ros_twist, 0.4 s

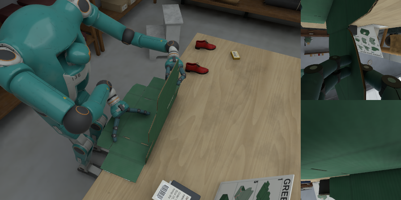R 436 -102 806, 69 -29 -66, 42 91 4, 126, tips 0 -102 126, 12 102 128, -12 103 128. L 571 115 949, 35 -93 -14, 94 34 4, 0, tips 0 10 144, 12 -6 145, -12 -6 146. Base. Camera 721 -620 1674, -23 62 -75, 94 34 -1

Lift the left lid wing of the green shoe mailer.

right_twist: {linear: {x: 0.000, y: 0.000, z: 0.000}, angular: {x: 0.01, y: 0.01, z: 0.01}}
right_gripper: {position: 0.126}
right_thumb: {thumb_x: 0.000, thumb_y: 0.000, thumb_z: 0.000}
right_index: {index_x: 0.000, index_y: 0.000, index_z: 0.000}
right_middle: {middle_x: 0.000, middle_y: 0.000, middle_z: 0.000}
left_twist: {linear: {x: 0.008, y: 0.002, z: 0.001}, angular: {x: -0.03, y: 0.05, z: 0.00}}
left_gripper: {position: 0.000}
left_thumb: {thumb_x: 0.000, thumb_y: 0.000, thumb_z: 0.000}
left_index: {index_x: 0.000, index_y: -0.001, index_z: 0.004}
left_middle: {middle_x: 0.000, middle_y: 0.000, middle_z: 0.000}
cmd_vel: {linear: {x: 0.000, y: 0.000}, angular: {z: 0.000}}
